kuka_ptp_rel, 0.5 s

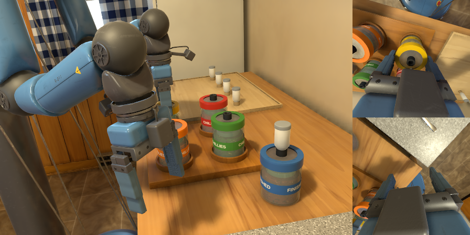R joints 36 -2 116 0 -106 0, 370 -430 125, 11 -8 -99, -60 -80 0, 94. L joints -42 10 102 0 -111 -130, 381 -57 120, 0 0 -100, -14 99 0, 81. Torso joints 829. Base. Camera 415 -826 410, -1 92 -39, 99 -4 -10

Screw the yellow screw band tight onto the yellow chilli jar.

L: PTP_REL {A1 0.00, A2 -0.04, A3 -0.06, A4 0.09, A5 0.16, A6 -29.63}
L: GRIP(93.6)
